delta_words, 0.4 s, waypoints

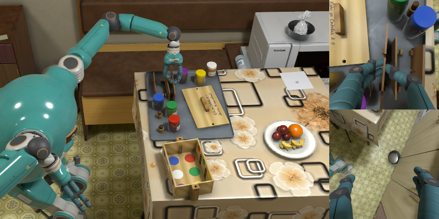R -255 1258 878, 39 92 -6, 53 -28 -80, 126, tips 0 -75 146, 12 74 147, -12 74 147. L 91 1423 1673, 4 94 -34, -99 0 -10, 0, tips 0 8 144, 12 -7 146, -12 -8 146. Base. Camera 2241, 2 70 72, 100 -3 0

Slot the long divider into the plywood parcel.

R right 0 L up 60 near 8 tipright 3t500479488i500518491m500519490 B500500500
